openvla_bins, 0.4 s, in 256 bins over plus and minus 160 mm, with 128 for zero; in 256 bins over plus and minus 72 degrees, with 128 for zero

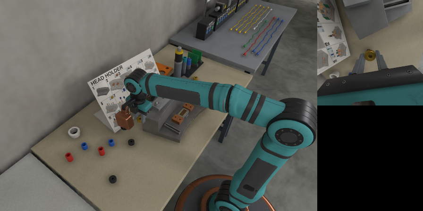R -89 61 1043, -2 70 71, 83 41 -38, 31. Base. Camera 949, 1 -70 -72

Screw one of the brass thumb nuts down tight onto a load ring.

167 68 147 128 99 98 50 128 128 128
